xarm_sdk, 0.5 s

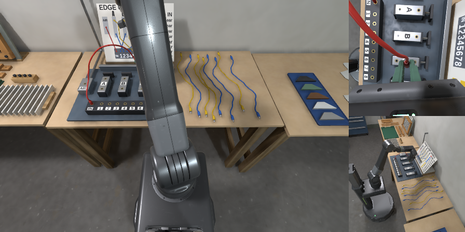R 588 184 1023, -6 34 -94, 99 16 -1, 12. Base. Head 0 55. Camera -96 1 1514, 57 0 -82, 0 -100 0
arm.set_servo_cartesian([587.7, 184.0, 1023.3, -179.4, -20.2, 99.0])
arm.set_gripper_position(92)
base.move(0.0, 0.0, 0.0)
head.move(-0.1, 55.0)

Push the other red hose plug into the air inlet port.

arm.set_servo_cartesian([596.4, 316.9, 1027.1, -179.5, -32.1, 99.4])
arm.set_gripper_position(0)
base.move(0.0, 0.1, 0.0)
